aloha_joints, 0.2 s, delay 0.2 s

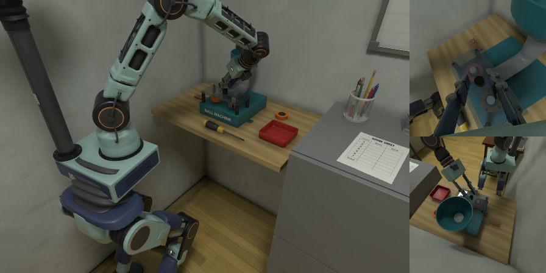R joints 45 29 10 95 39 69 63, 518 -154 955, 30 58 -75, 88 -47 -1, 41. Torso joints 260. Base. Camera -446 -622 1425, 70 43 -57, 50 -86 -2
[0.794, 0.508, 0.170, 1.661, 0.678, 1.203, 1.098, 0.30, 0.260, 0.000, 0.000, 0.000]

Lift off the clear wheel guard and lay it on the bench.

[0.792, 0.529, 0.170, 1.677, 0.683, 1.172, 1.073, 0.30, 0.260, 0.000, 0.000, 0.000]
